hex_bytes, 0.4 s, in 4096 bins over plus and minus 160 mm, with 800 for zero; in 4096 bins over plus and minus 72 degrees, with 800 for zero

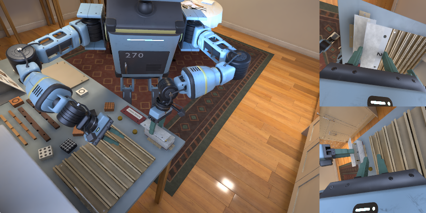R -114 648 435, 71 70 2, -53 56 -64, 24. L 40 675 521, -15 97 -19, -61 -24 -76, 57. Base. Camera 767, 6 71 70, 100 -8 0

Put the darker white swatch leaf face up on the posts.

A03D6E69A5CD7AD6A4C718606D38A59418087FE890800800800
